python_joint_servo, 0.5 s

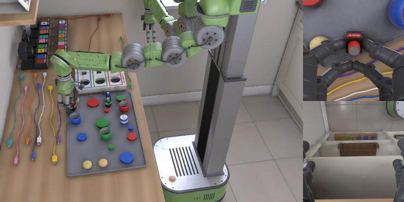R joints 73 -28 70 66 127 138 -36, 188 -543 -4, 0 0 -100, 0 100 0, 126, tips 18 -74 147, 18 74 147, -18 74 147, -18 -74 147. L joints -9 52 14 27 38 -115 -68, 683 97 33, 0 0 -100, 43 90 0, 18, tips 19 17 145, 18 -17 145, -18 -5 141, -18 5 141. Torso joints 732. Base. Camera 546 1385 1157, -15 -74 -66, -98 17 3
right.servo_j([1.273, -0.492, 1.218, 1.159, 2.223, 2.413, -0.621])
right.gripper.move(0.126)
right.move_thumb(0.018, -0.074, 0.147)
right.move_index(0.018, 0.074, 0.147)
right.move_middle(-0.018, 0.074, 0.147)
right.move_ring(-0.018, -0.074, 0.147)
left.servo_j([-0.164, 0.915, 0.251, 0.468, 0.662, -1.999, -1.195])
left.gripper.move(0.018)
left.move_thumb(0.019, 0.017, 0.145)
left.move_index(0.018, -0.017, 0.145)
left.move_middle(-0.018, -0.005, 0.141)
left.move_ring(-0.018, 0.005, 0.141)
torso.move(0.732)
base.move(0.000, 0.000, 0.000)

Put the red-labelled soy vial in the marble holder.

right.servo_j([1.274, -0.492, 1.218, 1.159, 2.224, 2.413, -0.622])
left.servo_j([-0.179, 0.860, 0.341, 0.498, 0.716, -2.101, -1.237])
left.gripper.move(0.003)
left.move_thumb(0.019, 0.003, 0.141)
left.move_index(0.018, 0.003, 0.138)
left.move_middle(-0.018, 0.004, 0.138)
left.move_ring(-0.018, -0.002, 0.138)
